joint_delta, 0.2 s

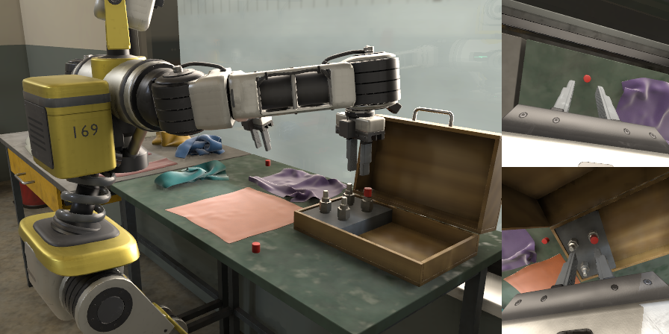R joints 99 45 -100 92 -85 86 -124, 491 -228 899, 2 -1 -100, -18 -98 1, 32. L joints 81 35 -85 57 76 -69 23, 640 290 832, 31 1 -95, 0 -100 -1, 40. Torso joints 340. Base. Camera -343 -896 1207, 59 76 -28, 78 -62 -1

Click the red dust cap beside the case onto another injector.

R515476484519500489621500 B500500500
